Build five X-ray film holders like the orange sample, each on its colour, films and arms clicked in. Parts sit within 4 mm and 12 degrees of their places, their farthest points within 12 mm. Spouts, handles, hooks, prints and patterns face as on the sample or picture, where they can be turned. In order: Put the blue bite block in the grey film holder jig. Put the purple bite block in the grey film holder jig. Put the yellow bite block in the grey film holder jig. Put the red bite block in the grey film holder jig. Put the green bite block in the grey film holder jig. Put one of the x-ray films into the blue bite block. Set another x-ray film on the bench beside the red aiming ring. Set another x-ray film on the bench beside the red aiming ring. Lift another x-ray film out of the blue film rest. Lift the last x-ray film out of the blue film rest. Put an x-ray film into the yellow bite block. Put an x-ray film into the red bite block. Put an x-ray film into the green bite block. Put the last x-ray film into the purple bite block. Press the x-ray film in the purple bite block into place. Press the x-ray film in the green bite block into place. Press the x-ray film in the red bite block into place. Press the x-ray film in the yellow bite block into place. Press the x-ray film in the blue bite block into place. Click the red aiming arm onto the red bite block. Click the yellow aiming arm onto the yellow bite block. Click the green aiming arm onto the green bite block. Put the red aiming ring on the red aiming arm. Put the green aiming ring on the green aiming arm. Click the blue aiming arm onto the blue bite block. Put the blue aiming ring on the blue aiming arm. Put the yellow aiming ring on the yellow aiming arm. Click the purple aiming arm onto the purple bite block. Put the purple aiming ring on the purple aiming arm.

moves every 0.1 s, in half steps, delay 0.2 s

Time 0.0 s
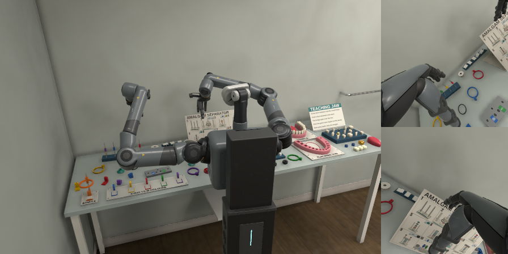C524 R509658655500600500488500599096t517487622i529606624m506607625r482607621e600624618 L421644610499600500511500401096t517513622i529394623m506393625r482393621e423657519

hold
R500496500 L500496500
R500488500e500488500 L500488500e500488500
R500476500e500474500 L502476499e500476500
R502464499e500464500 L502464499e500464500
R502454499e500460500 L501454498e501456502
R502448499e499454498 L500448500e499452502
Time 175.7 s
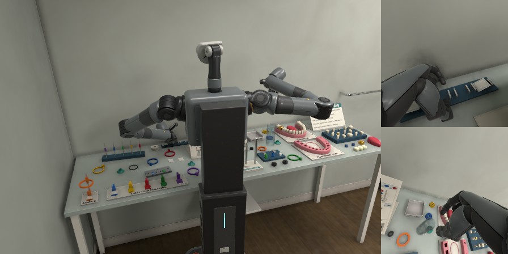C524 R620647667499600501521499598016t517523624i526569625m506544575r487540567e650622561 L464724693548587514531498405021t517479608i526428609m506456575r487460567e409650588

L532504510502500499500
L522504506
L514500505
L509500502
L504500501
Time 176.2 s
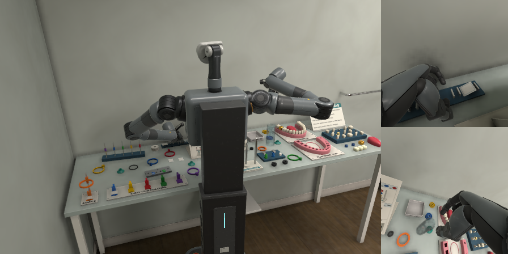C524 R620647667499600501521499598016t517523624i526569625m506544575r487540567e650622561 L474725696550586514531498405021t517479608i526428609m506456575r487460567e415655592

L502500501
hold
hold
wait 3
L502500499e498490507
Le491474519
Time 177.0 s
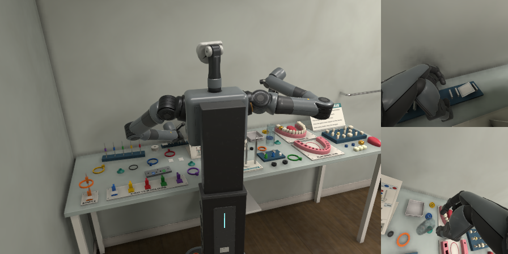C524 R620647667499600501521499598016t517523624i526569625m506544575r487540567e650622561 L474725697549586515531498405021t517479608i526428609m506456575r487460567e416656592

Le488464526
Le488462526
L500500500e493464527
Le495464526
hold
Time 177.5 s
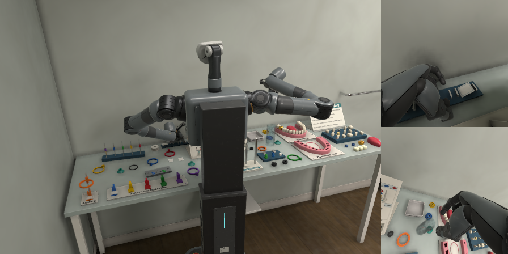C524 R620647667499600501521500598016t517523624i526569625m506544575r487540567e650622561 L475725697549586515531498405021t517479608i526428609m506456575r487460567e414649597

hold
hold
L502500499
L511502503
L520502505
L529502509501500502500
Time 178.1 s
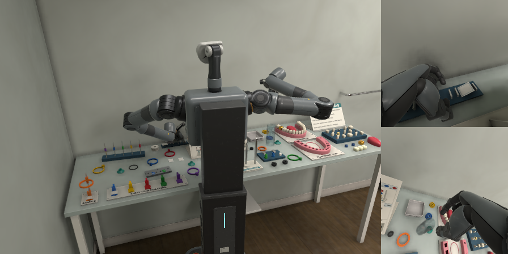C524 R620647667499600501521499598016t517523624i526569625m506544575r487540567e650622561 L475725697550586515531498405021t517479608i526428609m506456575r487460567e413645600

L534504509e518506522
L536504509
L531506508
L522508506
L516508504
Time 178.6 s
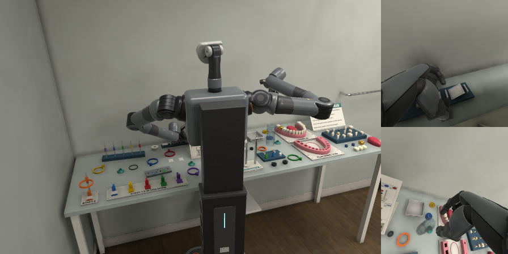C524 R620647667499600501521500598016t517523624i526569625m506544575r487540567e650622561 L482726699549586515531499405021t517479608i526428609m506456575r487460567e417647605

L509508504
L507510502
L504510501
L504508501
hold
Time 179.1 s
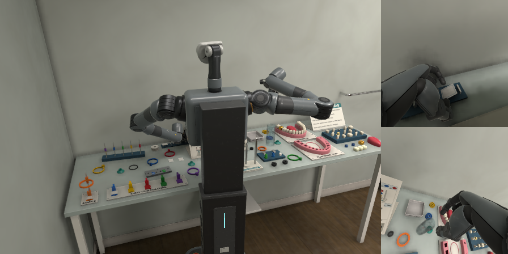C524 R620647667499600501521499598016t517523624i526569625m506544575r487540567e650622561 L487729700549586515531499405021t517479608i526428609m506456575r487460567e420650606

hold
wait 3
L504502499499498502500
L506502500497496503500
L506500500497496503500
L506498500499496502500t500501501
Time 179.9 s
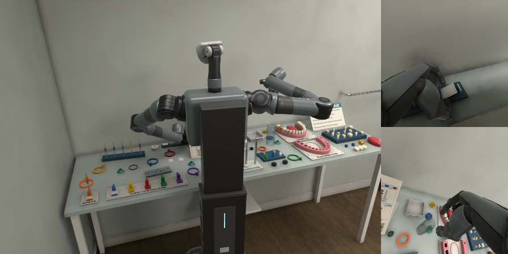C524 R620647666499600501521499598016t517523624i526569625m506544575r487540567e650622561 L487729700548586515531499405021t517479607i526428609m506456575r487460567e421650607

L504500501498496501500
L502500499
L499500498500500500500
hold
Lt500500499
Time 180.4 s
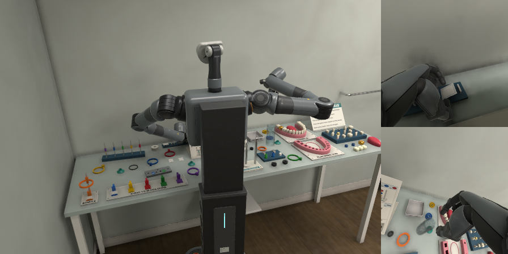C524 R620647667499600501521499598016t517523624i526569625m506544575r487540567e650622561 L488729700547587514535497406021t517480608i526428609m506456575r487460567e422650608

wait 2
Lt500495500i499505500
L501500502
Li499505500
Li499505500
Lt500499500i499505500
Lt500498500i500505500
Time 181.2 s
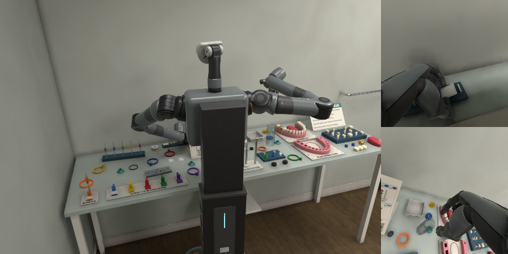C524 R620647667499600501521499598016t517523624i526569625m506544575r487540567e650622561 L488729700547587514534497406015t517476607i526433609m506456575r487460567e422650608

Lt500501500i500501499
Lt501498499i500503498m500500498r500500498
Lm500500497r500500497
Lt501496499i500504499
Lt500496499m500500497r500500497
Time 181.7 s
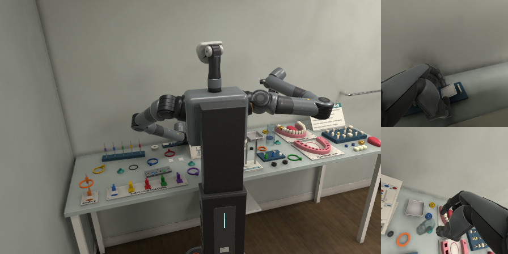C524 R620647667499600501521499598016t517523624i526569625m506544575r487540567e650622561 L488729700547587515534497406013t517475608i525436609m506456575r487460566e422650608

L500502500t500497499i500505498m500500497r500500497
Lm500500497
Lm500500497r500500497
hold
Lm500500497r500499498
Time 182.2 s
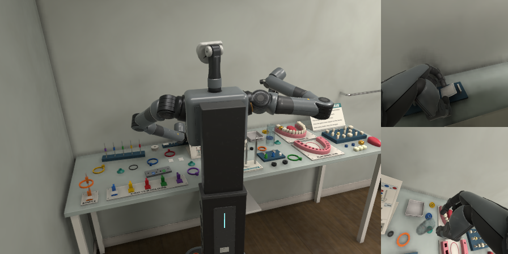C524 R620647666499600501521499598016t517523624i526569625m506544575r487540567e650622561 L488729700547587515534497406012t517474608i526436610m506456570r487460562e422650608

hold
hold
L500498500m500499499r500499499
L500494500501500498500
L500490500501500496500
L498488501501500496500
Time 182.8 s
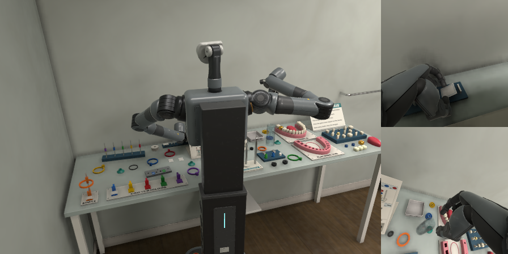C524 R620647667499600501521499598016t517523624i526569625m506544575r487540567e650622561 L488729700547587514534497406012t517474608i526436610m506456566r487459559e422650608

L492486500502500493500t501499499i500503499m500501501r500500501
L484488496502500493500m500501502
L475488492501500496500r500500502
L464490489501500498500m500500502e476484482
L453494486e471480479
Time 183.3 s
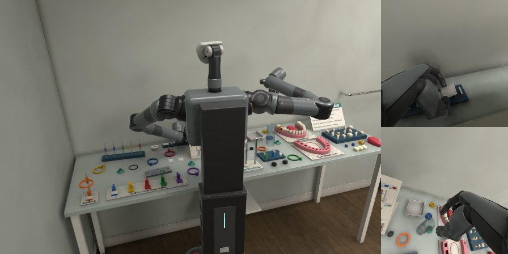C524 R620647667499600501521500598016t517523624i526569625m506544575r487540567e650622561 L487726700551585516534497406012t517474608i526436610m506456566r487458559e419649606

L446496484
L443496482499500504500
L441494481496500509500
L441496481495500518500
L443496482494500524500
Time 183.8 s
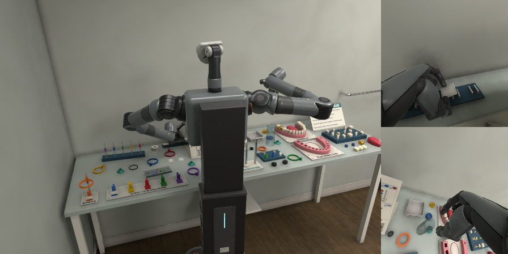C524 R620647667499600501521500598016t517523624i526569625m506544575r487540567e650622561 L474724696551585516534497406012t517474608i526436610m506456568r487458560e412644600

L446498484492500531500e489454513
L453500486491500536500
L467500492492500531500
L478502494494500522500
L487502497495500514500
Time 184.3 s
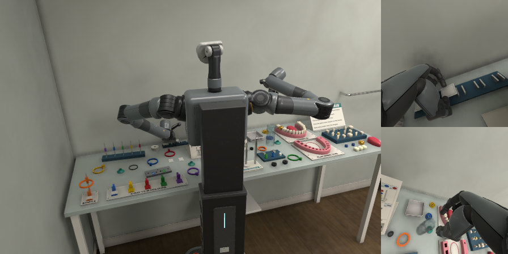C524 R620647667499600501521499598016t517523624i526569625m506544575r487540567e650622561 L458723691529595511535500406012t517474608i526436610m506456568r487458560e408633600

L489500499496500509500
L493500498498500507500
hold
hold
hold
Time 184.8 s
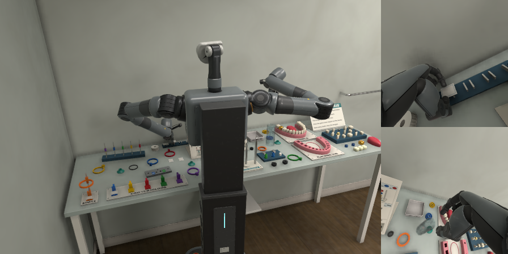C524 R620647667499600501521499598016t517523624i526569625m506544575r487540567e650622561 L453724690516599507535501406012t517474608i526436610m506456568r487458560e408631602

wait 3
L499506502
L497510505502498499500
L497512503
L501512502
L501510502
